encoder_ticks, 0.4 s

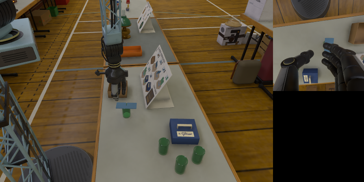R joints 31 53 14 131 74 -11 -154, 483 -141 229, 1 0 -100, 54 84 0, 27, tips 0 -28 176, 30 23 178, 0 22 178, -30 23 178. Torso joints 813. Base. Camera 208 -919 893, 35 70 -62, 89 -46 -1
2404,2650,2202,3533,2892,1921,294,27,0,-28,176,30,23,178,0,22,178,-30,23,178,813,0,0,2048

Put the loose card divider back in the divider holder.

2392,2646,2187,3534,2880,1935,279,26,0,-26,175,30,24,178,0,24,178,-30,24,178,812,0,0,2048
